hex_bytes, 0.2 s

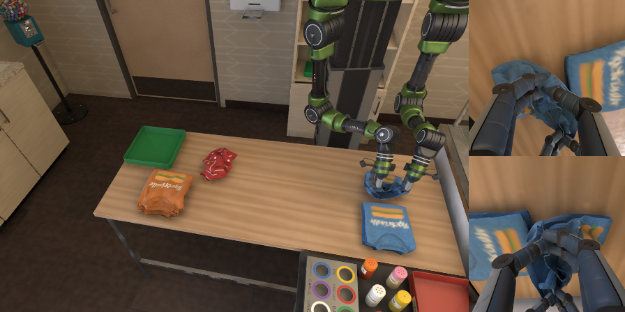R 530 1086 818, 0 100 0, 20 0 98, 0, tips 0 -2 140, 12 2 142, -12 8 144. L 652 1086 793, 0 100 0, -54 0 -84, 0, tips 0 1 140, 12 -6 145, -12 -7 144. Base. Camera 1190, -4 73 68, 100 6 0

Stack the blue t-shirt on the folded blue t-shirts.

80C7467F8800800800FFF80080080080080080080080080083A8A47F3800800800FFF800800800800800800800800800800800800
